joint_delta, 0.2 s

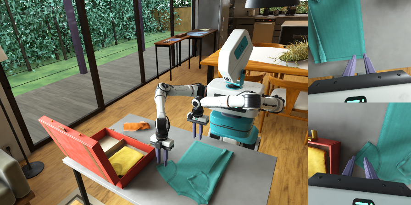R joints 110 31 -122 72 -70 72 -145, 589 -237 812, 9 0 -100, 0 100 0, 34. L joints 115 -14 -101 89 -64 74 -82, 297 -144 842, -1 0 -100, 0 -100 0, 29. Torso joints 226. Base. Camera 1353 290 1672, -73 -52 -45, -55 83 -7

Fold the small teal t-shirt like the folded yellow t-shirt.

R501500500501500500501500 L482488482500482479508500
